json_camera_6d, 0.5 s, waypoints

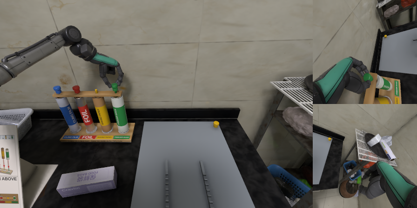R 432 117 207, 3 82 57, 55 -49 68, 11, tips 14 28 124, 15 65 125, 7 44 74, -10 41 66, -22 39 60. L -177 -85 635, 3 82 57, -81 36 -47, 19, tips 16 -31 124, 24 -65 125, 5 -64 125, -10 -43 56, -22 -42 51. Base. Head 25 30. Camera 1359, -4 -83 -56
{"right": {"position": [0.432, 0.117, 0.207], "rotation": [-0.835, -0.287, 0.470, 0.549, -0.488, 0.678], "gripper": 0.011, "thumb": [0.014, 0.028, 0.124], "index": [0.015, 0.065, 0.125], "middle": [0.007, 0.044, 0.074], "ring": [-0.010, 0.041, 0.066], "little": [-0.022, 0.039, 0.060]}, "left": {"position": [-0.177, -0.085, 0.635], "rotation": [0.590, 0.444, -0.675, -0.807, 0.358, -0.469], "gripper": 0.019, "thumb": [0.016, -0.031, 0.124], "index": [0.024, -0.065, 0.125], "middle": [0.005, -0.064, 0.125], "ring": [-0.010, -0.043, 0.056], "little": [-0.022, -0.042, 0.051]}, "base": [0.000, 0.000, 0.000], "head": [0.441, 0.524]}

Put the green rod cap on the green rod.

{"right": {"position": [0.432, 0.117, 0.207], "rotation": [-0.835, -0.287, 0.470, 0.549, -0.488, 0.678], "gripper": 0.011, "thumb": [0.014, 0.028, 0.124], "index": [0.015, 0.065, 0.126], "middle": [0.007, 0.044, 0.073], "ring": [-0.010, 0.041, 0.064], "little": [-0.021, 0.039, 0.060]}, "left": {"position": [-0.177, -0.079, 0.639], "rotation": [0.600, 0.437, -0.670, -0.799, 0.365, -0.478], "gripper": 0.005, "thumb": [0.016, -0.039, 0.122], "index": [0.024, -0.061, 0.125], "middle": [0.006, -0.060, 0.123], "ring": [-0.011, -0.042, 0.056], "little": [-0.022, -0.042, 0.051]}, "base": [0.000, 0.000, 0.000], "head": [0.442, 0.524]}
